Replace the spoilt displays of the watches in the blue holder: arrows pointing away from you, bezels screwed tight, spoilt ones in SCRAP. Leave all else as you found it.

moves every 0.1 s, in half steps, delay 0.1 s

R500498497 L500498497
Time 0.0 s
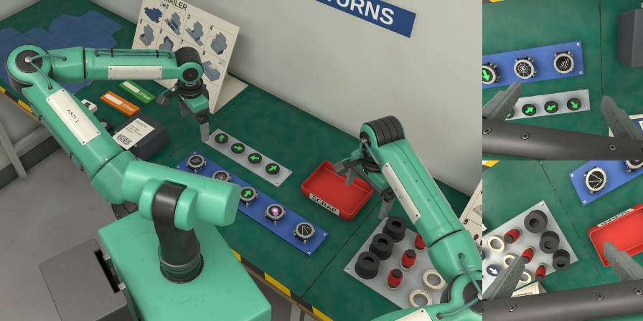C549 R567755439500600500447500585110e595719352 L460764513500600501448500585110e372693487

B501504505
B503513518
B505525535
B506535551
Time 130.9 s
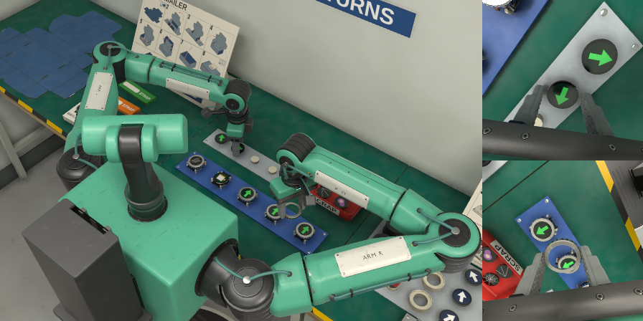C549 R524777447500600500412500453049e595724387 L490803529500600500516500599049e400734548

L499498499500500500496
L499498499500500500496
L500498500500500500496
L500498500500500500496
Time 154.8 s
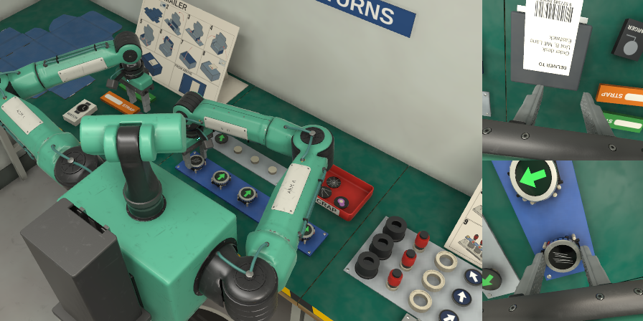C549 R457800512500600500427500431049e536737462 L415777550500600500424500565053e329737519

hold
R500498497500500500510
R500498497500500500508
hold
hold
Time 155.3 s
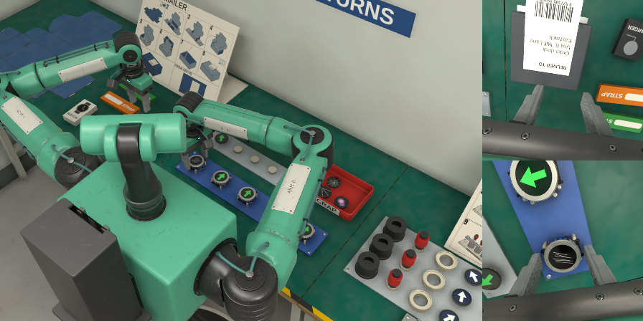C549 R457800512500600500427500431057e536737462 L415777550500600500424500565053e329737519

R500498497500508500500
R500498497501548499500
R501498499501590499500
R500498497500614500500
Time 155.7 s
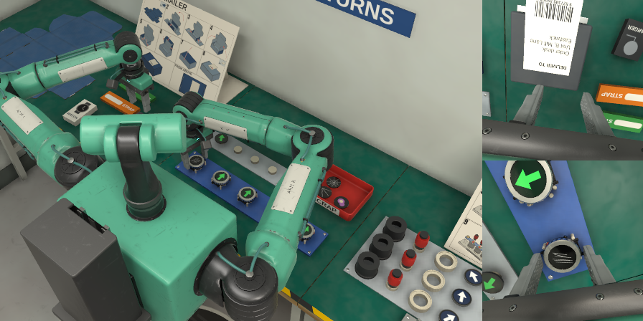C549 R457800512500600500414500449057e536737462 L415777550500600500424500565053e329737519

R500498497501618501500
R501498499501618501500
R503498497500618500500
R501498499500618500500
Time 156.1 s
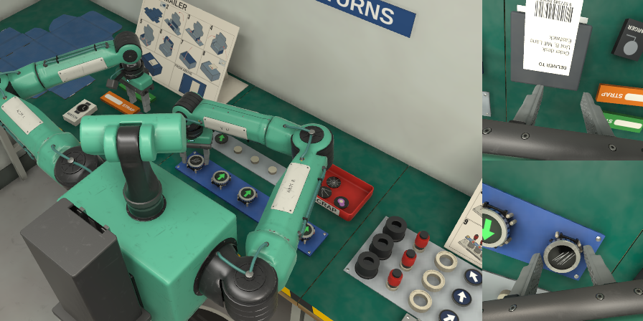C549 R457800512500600500405500532057e536736462 L415777550500600500424500565053e329737519

R500498497500618500500
R500498497500618500500
R500498497500618500500
R500498497500618500500
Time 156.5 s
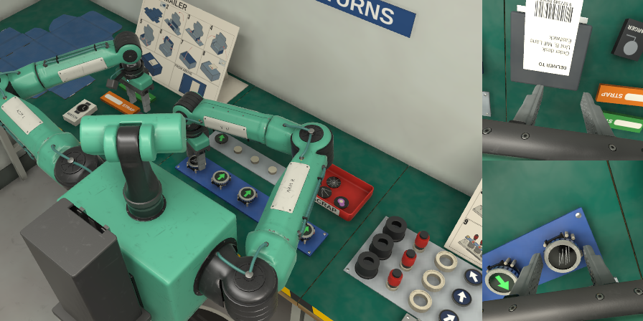C549 R457800512500600500462500592057e536735462 L415777550500600500424500565053e329737519

R500498497503618500500
R500498497503618500500
R500498497500618500500
R501498499500618500500
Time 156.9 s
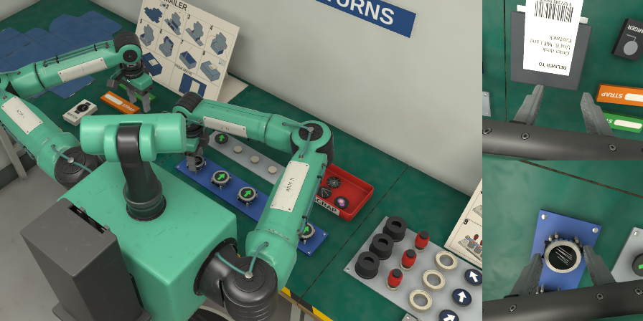C549 R457800512500600500545500589057e536733462 L415777550500600500424500565053e329737519

R501498499500618500500
R500498497500618500500
R500498497500614500500e493486502
R500498497501592499500
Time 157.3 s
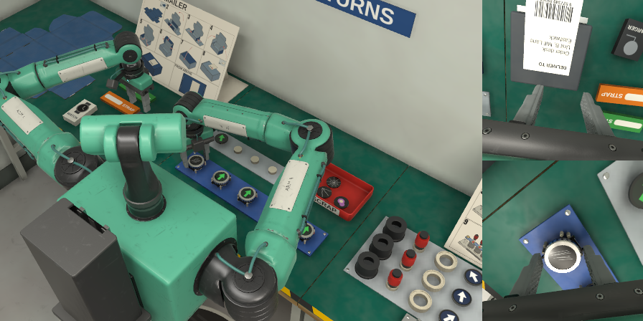C549 R457800512500600499597500525057e535731462 L415777550500600500424500565053e329737519

R500498497501566499460
R500498497501534501460
R501498499501512501460
R501498499500502500490
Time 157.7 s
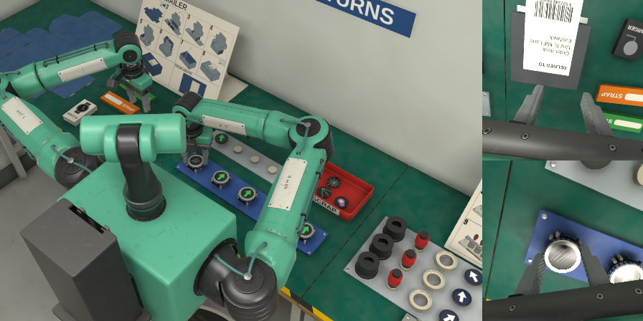C549 R457800512500600500599500484049e535730462 L415777550500600500424500565053e329737519

R500498497500496500490
R500498497500476500490
R500498497500452500500
R500498497500424500500
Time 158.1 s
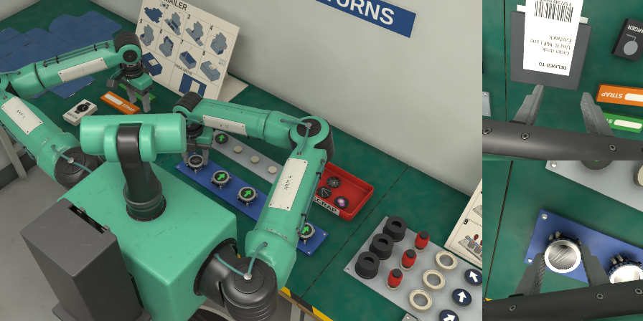C549 R457800512500600500600500495049e535730462 L415777550500600500424500565053e329737519

R500498497500402500500
R500498497500392500500
R500498497500388500500
R500498497500388500500
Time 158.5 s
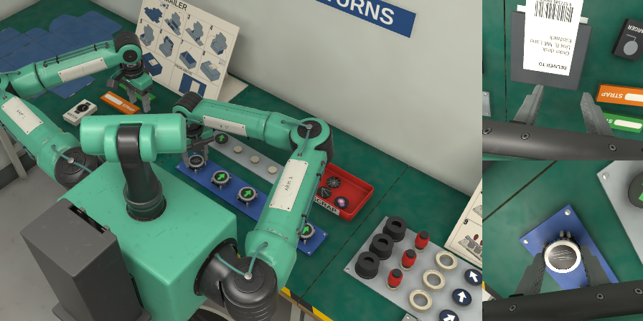C549 R457800512500600500579500561049e536732462 L415777550500600500424500565053e329737519

R500498497500388500500
R500498497500388500500
R500498497500388500500
R500498497500388500500
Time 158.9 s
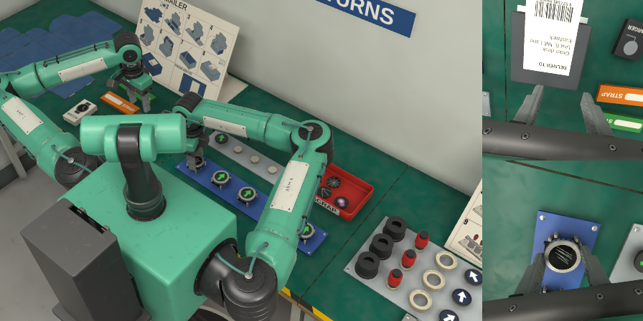C549 R457800512500600500510500600049e536734462 L415777550500600500424500565053e329737519

R501498499499388501500
R501498499499388501500
R500498497500390500500
R500498497501390499500
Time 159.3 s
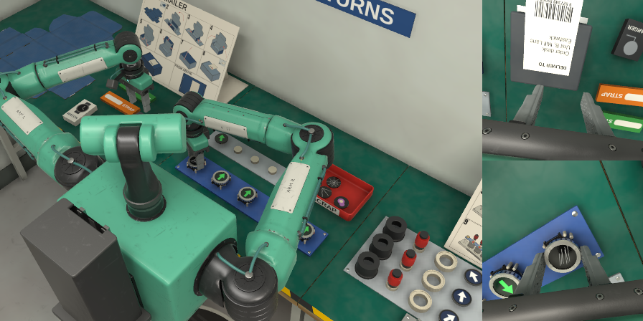C549 R457800512499600500434500575049e536735462 L415777550500600500424500565053e329737519

R500498497500388500500
R500498497500388500500
R500498497500388500500
R500498497500388500500
